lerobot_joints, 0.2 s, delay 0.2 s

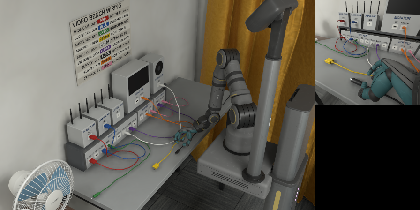R joints 44 43 10 138 106 45 -131, 358 -1 29, 0 62 -79, 100 0 0, 12, tips 14 22 90, 14 56 91, 6 37 62. Torso joints 590. Base. Camera -354 1324 1174, 46 -72 -52, -84 -54 0
{"j1.pos": 44.5, "j2.pos": 43.3, "j3.pos": 9.6, "j4.pos": 138.3, "j5.pos": 105.7, "j6.pos": 44.9, "j7.pos": -131.2, "grip.pos": 14, "thumb_x.pos": 13.8, "thumb_y.pos": 22.3, "thumb_z.pos": 90.2, "index_x.pos": 14.3, "index_y.pos": 56.2, "index_z.pos": 91.3, "middle_x.pos": 5.6, "middle_y.pos": 36.7, "middle_z.pos": 61.9, "t1.pos": 590.2, "forward.pos": 0.0, "left.pos": 0.0, "turn_left.pos": 0.0}

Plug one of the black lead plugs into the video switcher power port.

{"j1.pos": 42.0, "j2.pos": 49.6, "j3.pos": 10.4, "j4.pos": 137.0, "j5.pos": 112.7, "j6.pos": 45.5, "j7.pos": -138.8, "grip.pos": 15, "thumb_x.pos": 13.8, "thumb_y.pos": 21.6, "thumb_z.pos": 90.2, "index_x.pos": 13.9, "index_y.pos": 56.6, "index_z.pos": 91.1, "middle_x.pos": 5.6, "middle_y.pos": 36.8, "middle_z.pos": 61.8, "t1.pos": 590.3, "forward.pos": -0.2, "left.pos": 0.2, "turn_left.pos": 0.0}
